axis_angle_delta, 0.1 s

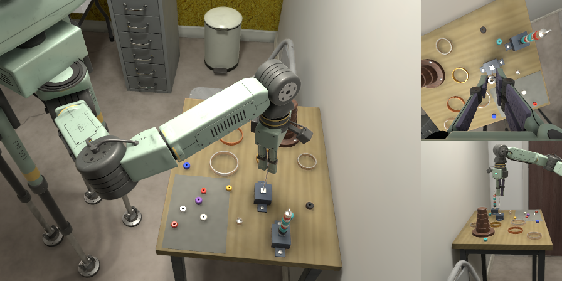R 749 140 158, 8 0 -100, 9 -100 0, 15. Base. Camera 911 -391 875, -34 54 -77, 84 54 1

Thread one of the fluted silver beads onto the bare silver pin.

position: 0.0 -0.1 -1.0; gripper: 1.2
base: 0.0 0.0 0.0
